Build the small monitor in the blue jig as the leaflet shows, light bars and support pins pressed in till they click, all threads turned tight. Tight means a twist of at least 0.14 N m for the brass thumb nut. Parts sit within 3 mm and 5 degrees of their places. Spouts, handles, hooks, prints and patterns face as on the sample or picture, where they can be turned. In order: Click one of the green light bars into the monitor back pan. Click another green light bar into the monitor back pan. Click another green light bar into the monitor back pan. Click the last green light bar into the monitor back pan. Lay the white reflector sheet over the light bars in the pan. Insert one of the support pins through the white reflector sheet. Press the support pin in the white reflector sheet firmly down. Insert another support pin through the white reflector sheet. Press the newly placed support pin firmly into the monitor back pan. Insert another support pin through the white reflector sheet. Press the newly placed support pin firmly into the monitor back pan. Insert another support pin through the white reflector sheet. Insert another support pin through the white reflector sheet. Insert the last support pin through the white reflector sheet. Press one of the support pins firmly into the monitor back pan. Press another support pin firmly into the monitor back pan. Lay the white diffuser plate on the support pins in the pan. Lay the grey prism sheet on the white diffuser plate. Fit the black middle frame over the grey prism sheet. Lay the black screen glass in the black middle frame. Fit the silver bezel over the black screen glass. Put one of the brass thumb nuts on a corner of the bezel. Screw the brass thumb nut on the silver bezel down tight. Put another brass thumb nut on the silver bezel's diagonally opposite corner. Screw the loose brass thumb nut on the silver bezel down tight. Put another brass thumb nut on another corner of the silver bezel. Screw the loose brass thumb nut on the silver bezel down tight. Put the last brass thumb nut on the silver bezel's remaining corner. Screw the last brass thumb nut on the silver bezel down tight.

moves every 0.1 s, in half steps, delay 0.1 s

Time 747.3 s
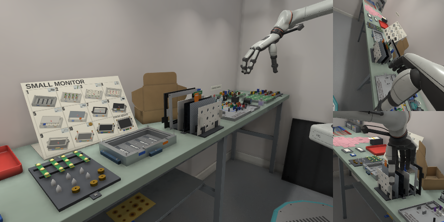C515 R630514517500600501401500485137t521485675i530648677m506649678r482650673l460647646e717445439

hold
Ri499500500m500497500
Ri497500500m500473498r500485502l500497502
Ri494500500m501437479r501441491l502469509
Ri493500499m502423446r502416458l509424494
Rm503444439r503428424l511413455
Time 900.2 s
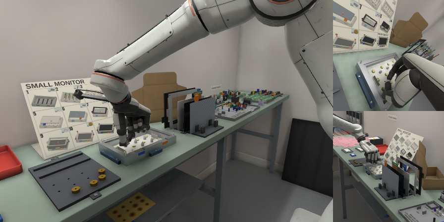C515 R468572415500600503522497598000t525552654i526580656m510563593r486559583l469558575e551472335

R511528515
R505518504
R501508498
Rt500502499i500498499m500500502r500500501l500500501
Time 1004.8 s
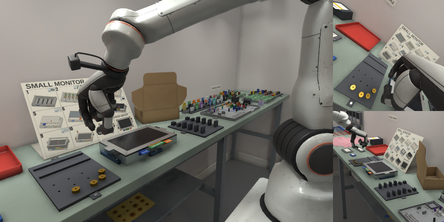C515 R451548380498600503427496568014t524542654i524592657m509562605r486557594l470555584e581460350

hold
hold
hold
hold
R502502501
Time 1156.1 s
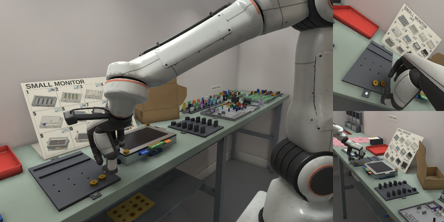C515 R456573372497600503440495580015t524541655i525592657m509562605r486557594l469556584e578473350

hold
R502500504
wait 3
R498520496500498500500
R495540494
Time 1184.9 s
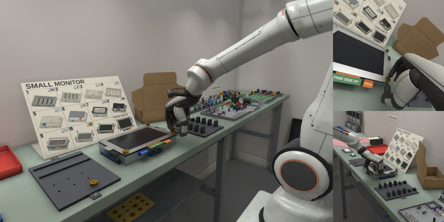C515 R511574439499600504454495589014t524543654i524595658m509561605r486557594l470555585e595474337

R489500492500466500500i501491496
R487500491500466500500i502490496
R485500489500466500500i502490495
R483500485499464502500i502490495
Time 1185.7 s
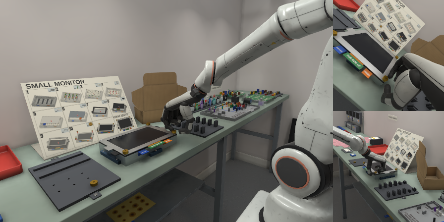C515 R512573442497600505416495554011t524543654i525589657m509561605r486557594l470555585e589473340

R495498496500436500500i500500499
R500498503499432502500i499504502
R499500502497422500500i498506503
R499500502497410500500i499505503
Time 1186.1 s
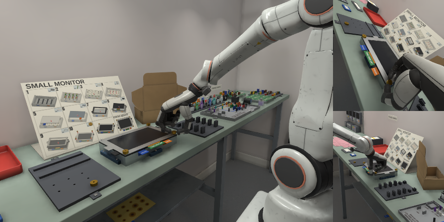C515 R509574438496600502401496511009t524543654i526585653m509561605r486557594l470555585e583473351

R497500500497404500500
R497500500496400499500t500503501i500499501
R500500500497410498500t500506500i500496500
R500500500497426498500i500495500
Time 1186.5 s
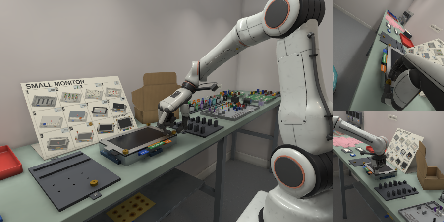C515 R508574438496600500418496442011t524544654i525590656m509561605r486557594l470555585e574476373

R498498499496454499500t500499500i500495500
R498500499497484498500i500495500
R501500498497498498500i501495500
Rt500500499i500499500
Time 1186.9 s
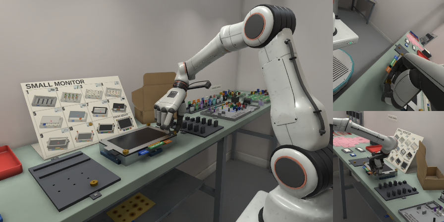C515 R508574438497600498444496417007t524545655i525585657m509561605r486557594l470555585e568480382

Rt500503499i500498499m500501499r500500498l500500499
Rt501506498i501497498m500500496r500500496l501500496
R503498500500524500500t501506498i501495497m500500495r500500496
R503498500500554500500m500500495r500500496l501501496
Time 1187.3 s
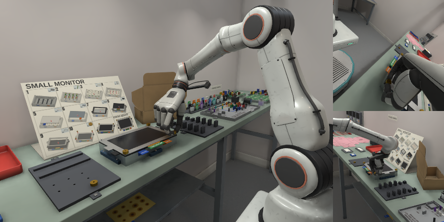C515 R508574438497600497444496417006t524546654i525583657m509562604r486557592l470555583e568480383

R503498500502580501500t501506498i501494498m500500495r500500496l501501496
R503496500502596501500m500500496r500500496
R506496499502598501500m500500496r499501496l500501497
R506498499503594502500m500500496r499501496l500501497
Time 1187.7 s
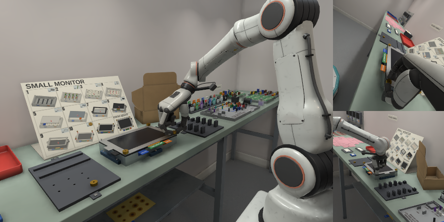C515 R508574439497600498409496459004t524547654i526582656m509562597r486557587l471556578e576475370

R504498498504586501500m500500496r499501496l500501497
R504498498504574501500m500500496r500501496l500501497
R504498498504566501500
R504498498504558501500i500495498m500501497r500502498l500501498
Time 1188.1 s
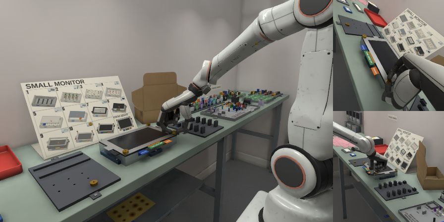C515 R509574439496600500402497522004t524547654i526582656m509562592r486558582l469558575e584473350

R505498496504550501500
R505498496504544501500m500502498r499502498l500501499
R504498498503540500500
R504500498502536501500
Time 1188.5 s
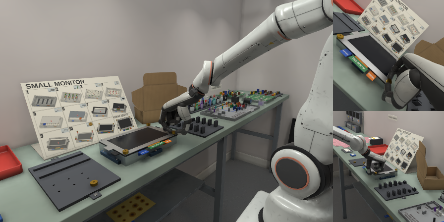C515 R509574439496600503419496558004t524548654i525583657m509563589r486560580l469559573e590474339

R502500497502532501500
R502498497501530498500
R502500497501530498500
R502500497502530501500
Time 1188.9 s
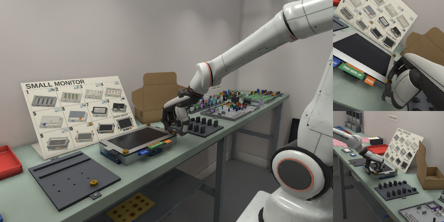C515 R509574439497600503436495576004t524549654i525584657m509564589r485560580l469559572e594474337

R502500497500532500500
R504500498501534498500
R504500498501536498500t501503499r500501499
R504500495501544498500
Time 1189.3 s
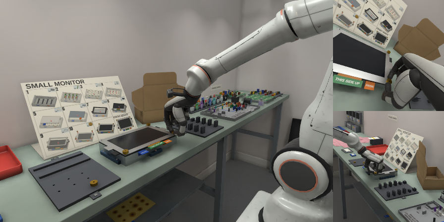C515 R509574439497600504456495590004t524549654i525584657m509564589r485560580l469559572e596474338

R504500495501550498500
R502500497501562498500r500501500
R502500497501578498500
R502500497501590498500
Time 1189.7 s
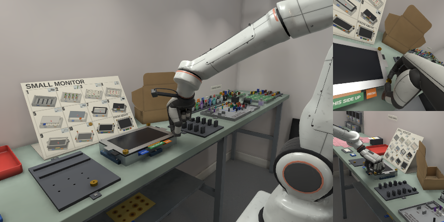C515 R509574438499600505493495600004t525549654i525584657m509564589r486561579l469559572e593473343

R501500496500594497500
R501500496500596497500
R499500494498600499500i501494497
R499500494498604499500i501494497
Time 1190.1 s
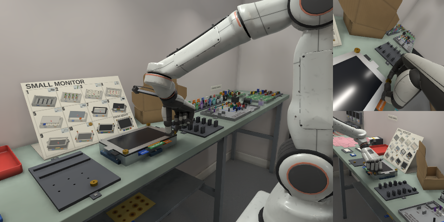C515 R510574438501600505558495581005t525548654i525583657m509564589r486561580l469559572e576473355

R498500496497604498500
R498500496497602498500
R498500496498606499500
R497500498498600499500t500502499i501496498
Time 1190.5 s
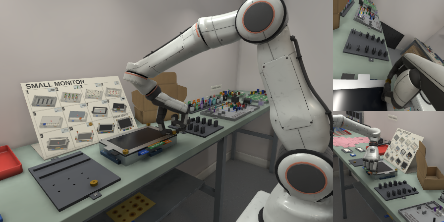C515 R509574438504600502599496516005t525548654i525583657m509564589r486561580l469559572e556479370

R498500499497582500500t500501500i500499500
R498500499497560500500t500499500i500501500
R500498497499530502500t500498500i500502500
R501500498500508500500t500498500i500502500
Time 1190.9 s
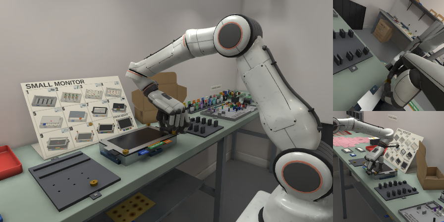C515 R509574437504600499589496455006t525547654i525584657m509564589r486561580l469559572e548486382

Rt500497500i500502500
Rt500496500i499505500m500499505r500498503l501498503
Rt499496500m500498510r500496505l501497504
Rt499496500m500498512r500497510l501497508
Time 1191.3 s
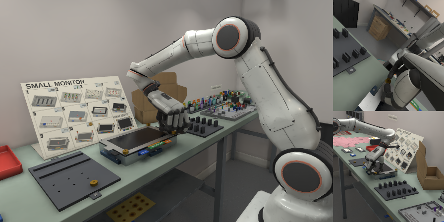C515 R509574437504600499587496451010t525544654i525587657m509564590r486561580l469559573e548487382

Rt499497501m500499510l500499505
Rm500500507r500500506l501499504
Rm500500503r500500503l501500502
R503500500m500500502r500500503l501500502
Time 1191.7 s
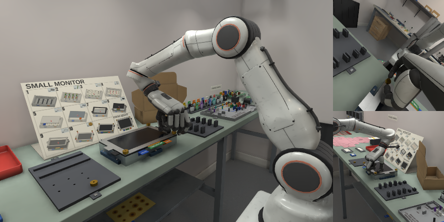C515 R509574437504600499587496451014t524541654i524591657m509561603r486558590l469556580e548486382

Rr500500503l501500503
R503500500500498500500
R503500500500476500500t500500501m500501501l500500502
R503500500500448500500l500500501
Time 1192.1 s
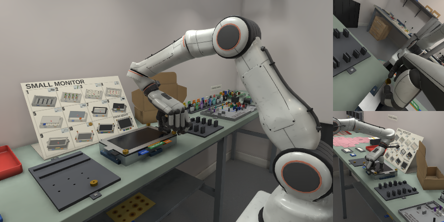C515 R509574437504600499589496454014t524541654i524591657m509561605r486558594l470556584e548486382

R504500498500424500500
R505500496500406500500
R505500496501396498500
R504498498501394498500
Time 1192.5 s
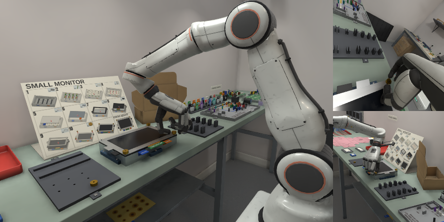C515 R509574438504600501599496513013t525542654i524591657m509562605r486558594l470556584e553481372

R503500500501394498500
R504500501502396501500
R504500498502398501500t499499501
R504500498502402501500
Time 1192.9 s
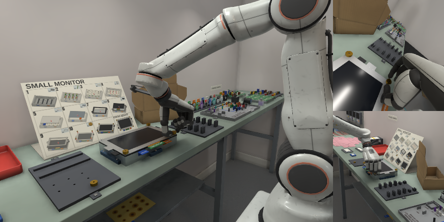C515 R510574438502600503560496580013t525542654i524591657m509562605r486558594l470556584e571474358

R503500500502408501500t498499501
R504500501502414501500
R503500500503420502500
R503500500502434504500
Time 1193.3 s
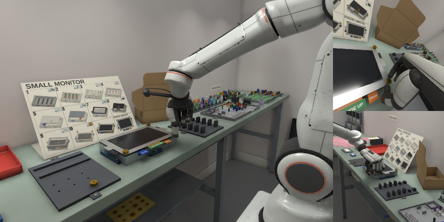C515 R510574438501600504497496600013t524542655i524591657m509562605r486557594l470556584e590473346

R502498501500444503500t500501500
R499496502500452503500t501502499i501497498
R496496499502460504500i501495498
R495498496503466502500
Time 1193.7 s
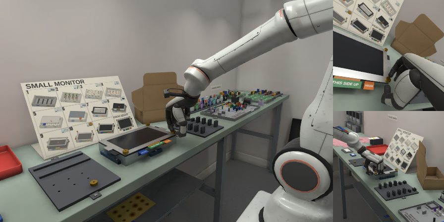C515 R511574439499600504458496591015t524543655i524595658m509562605r486557594l470556584e595474338

R494498495502466501500i502492497
R491498496500466500500i502491496
R489498495500466500500
R487498491502466501500i502490495
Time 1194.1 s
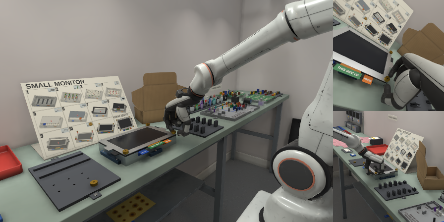C515 R512574440498600504438495578014t524543654i524594659m509562605r486557594l470556584e594474337

R487498488499466502500
R486498485499464502500i502490494
R486500482499458502500
R483500480497452500500i502491494
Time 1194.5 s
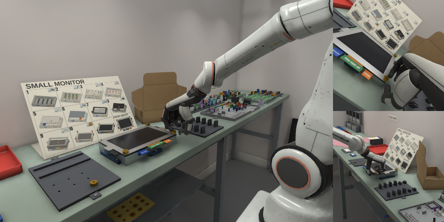C515 R512574442497600505421494561012t524544654i524590657m509562605r486557594l470556584e591474338

R481500476497448500500
R478500472497438500500
R479502467497430500500
R489500482503422500500i500499500
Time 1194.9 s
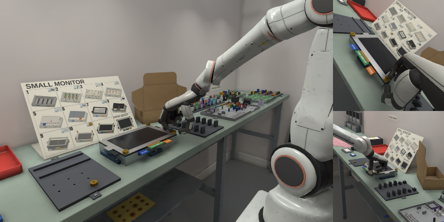C515 R509574440495600501404495527009t524543654i526585653m509562605r486557594l470556584e586473346

R498498499500414500500i499502501
R499500502497406500500i499505503
R499500502496400499500i499505503
R499500502497400498500t500505500i500499502
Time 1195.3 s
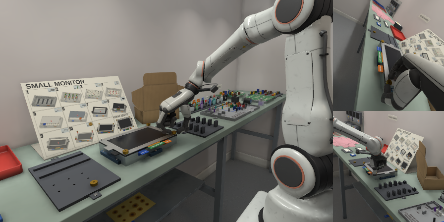C515 R509574438495600500407496462010t524544654i525587655m509562605r486557594l470556584e578474364

R498502499497412498500t500506500i500497501
R498500499496434499500t500506500i500496500
R498500499496466499500t500499500i500496500
R498500499497490498500i501495500
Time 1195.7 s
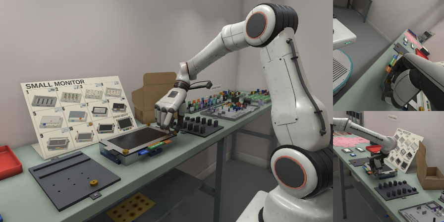C515 R509574439496600498443496418005t524547655i525586656m509562605r486557594l470556584e569479381

Rt500500499i500499499
Rt500505498i500498498m500500496r500500497l501500497
R503500500500510500500t501505498m500499495r500500496l501501496
R503498500500536500500i500498500r500500496
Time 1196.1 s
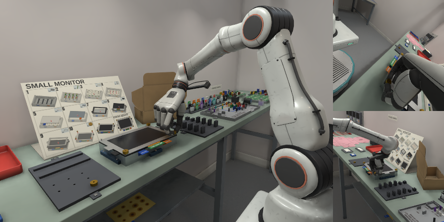C515 R508574438498600496443496418005t524547654i525584656m509562603r486557592l470556583e567480383

R503496500500564500500i500498500m500500495r500500496l501501496
R504498498502586501500i500497499m500500495r500500496
R504498498503598502500t501505499r500500496l500501497
R504498498503598502500i501496499m500500496r500501496l500501497
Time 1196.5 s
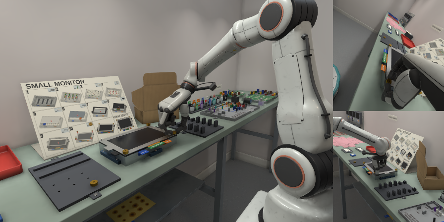C515 R509574439497600497410496457005t524547654i525584656m509562597r486557587l470557578e574476373

R504498498504592501500t501506498m500500496r500501496l500501497
R504498498504580501500m500500496r500501496l500501497
R502498497503570502500t501507498m500501496r499501496l500501497
R502498497504562501500t501506498i500495498r499501497
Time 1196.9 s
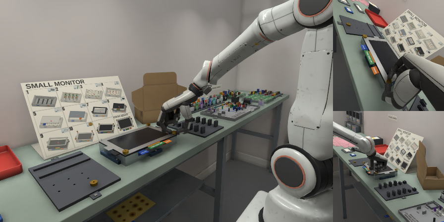C515 R509574439496600500401496515004t524548654i526584656m509562593r486558583l470558575e583473352

R502498497503554500500
R502498497503548500500m500502499r500502499l500501499
R501500498503542500500
R501500498503536500500
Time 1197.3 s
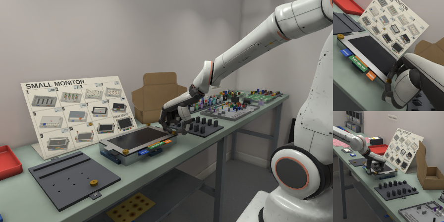C515 R509574439496600502418496557004t524548654i525584656m509564590r486560580l469559572e589473341

R502498497503534500500
R502498497503532500500
R501500498501530498500
R501500498501530498500
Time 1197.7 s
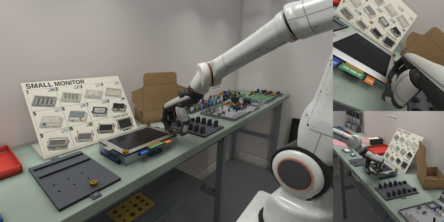C515 R509574439496600504436495576005t524549654i525584656m509564589r486560580l469560572e593474337

R501500498501530498500
R501500498501532498500
R502500497501534498500
R502500497501538498500
